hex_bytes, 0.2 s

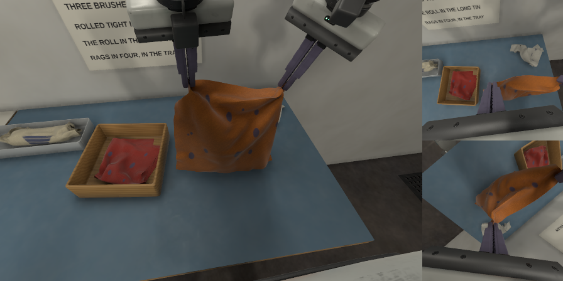R 169 239 374, -15 95 27, -75 -28 59, 3. L -47 214 344, -5 93 35, 98 -2 19, 2. Base. Head -10 50. Camera 519, 0 76 64, 100 0 0

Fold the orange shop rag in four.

88775B86485684780EF7F7297F484B803775806F8C800800800800800
